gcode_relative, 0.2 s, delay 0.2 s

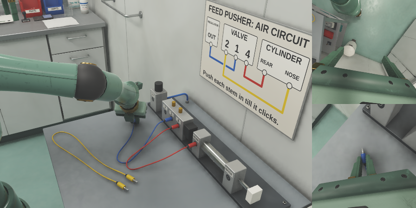R 591 -166 17, 37 34 -86, 68 -74 0, 12. L 351 358 365, 0 0 -100, 0 100 0, 110. Base. Camera 62 -979 680, 53 67 -52, 79 -62 0

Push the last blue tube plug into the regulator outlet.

T1 G91 G1 X1.7 Y2.1 Z15.3 A0.0 B0.0 C-1.0 S0.3
